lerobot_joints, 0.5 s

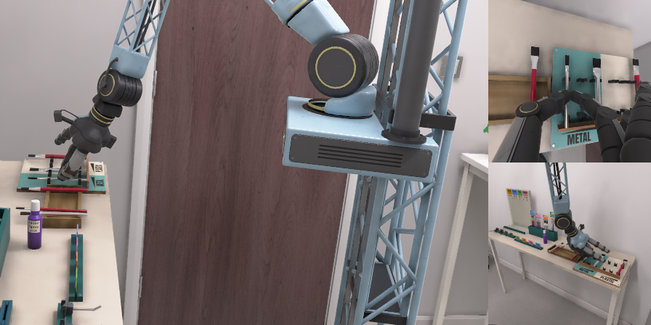R joints 20 47 15 122 -152 22 -150, 717 -97 754, 50 -11 -86, 24 -94 25, 0, tips 0 -9 175, 30 119 162, 0 8 178, -30 116 165. Torso joints 478. Camera 203 1550 1310, 3 -96 -28, -99 -7 11
{"j1.pos": 20.1, "j2.pos": 47.0, "j3.pos": 14.7, "j4.pos": 122.5, "j5.pos": -151.7, "j6.pos": 22.1, "j7.pos": -150.0, "grip.pos": 0, "thumb_x.pos": 0.0, "thumb_y.pos": -9.3, "thumb_z.pos": 174.6, "index_x.pos": 30.3, "index_y.pos": 119.5, "index_z.pos": 161.6, "middle_x.pos": 0.0, "middle_y.pos": 8.1, "middle_z.pos": 178.0, "ring_x.pos": -30.3, "ring_y.pos": 115.7, "ring_z.pos": 164.7, "t1.pos": 477.5}

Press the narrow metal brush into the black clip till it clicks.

{"j1.pos": 20.3, "j2.pos": 49.4, "j3.pos": 14.8, "j4.pos": 121.5, "j5.pos": -152.6, "j6.pos": 23.4, "j7.pos": -149.6, "grip.pos": 0, "thumb_x.pos": 0.0, "thumb_y.pos": 13.5, "thumb_z.pos": 160.4, "index_x.pos": 30.3, "index_y.pos": 105.6, "index_z.pos": 171.8, "middle_x.pos": 0.0, "middle_y.pos": -30.3, "middle_z.pos": 151.4, "ring_x.pos": -30.3, "ring_y.pos": 110.0, "ring_z.pos": 168.5, "t1.pos": 476.6}
